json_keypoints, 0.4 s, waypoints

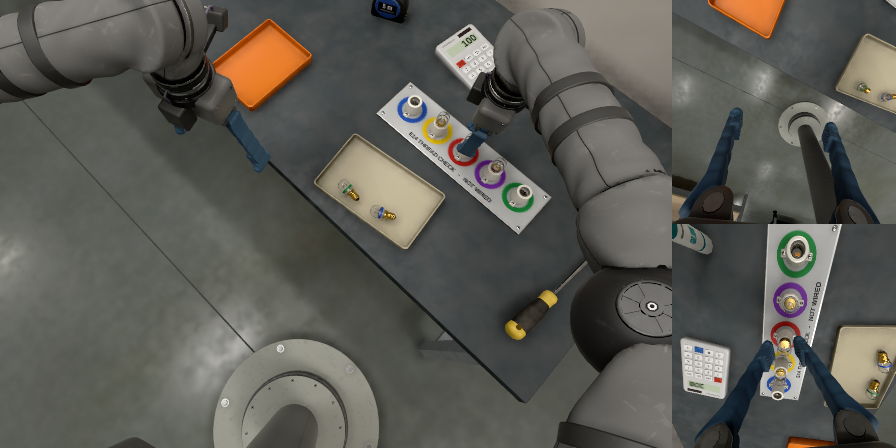R 706 -55 864, 5 1 -100, -100 2 -5, 31. L 469 292 953, 0 0 -100, 0 -100 0, 124. Camera 283 3 1531, 25 12 -96, 45 -89 0
{"right": {"points": [700.3, -56.7, 983.7, 731.7, -55.7, 865.1, 680.9, -54.7, 862.6]}, "left": {"points": [468.9, 291.8, 1073.0, 469.0, 219.7, 953.0, 468.9, 363.7, 953.0]}}

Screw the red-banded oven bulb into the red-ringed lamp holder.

{"right": {"points": [700.3, -56.8, 983.8, 718.5, -32.9, 864.8, 694.1, -77.6, 863.0]}}
